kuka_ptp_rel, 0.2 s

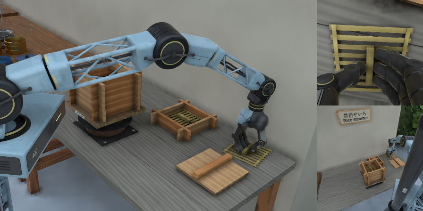R joints -25 73 7 47 -7 60 -115, 867 423 29, 0 0 -100, -82 57 0, 12, tips 0 -19 176, 30 15 178, 0 16 178, -30 16 178. Torso joints 474. Base. Camera 535 -852 847, -3 89 -46, 100 7 6

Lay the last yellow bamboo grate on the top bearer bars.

PTP_REL {A1 0.00, A2 -0.26, A3 0.01, A4 0.25, A5 0.00, A6 0.00, A7 0.03}
GRIP(0.0)
SET_thumb({thumb_x 0.0, thumb_y 8.0, thumb_z -3.1})
SET_index({index_x 0.0, index_y -4.1, index_z -2.4})
SET_middle({middle_x 0.0, middle_y -3.5, middle_z -0.8})
SET_ring({ring_x 0.0, ring_y -4.7, ring_z -1.7})
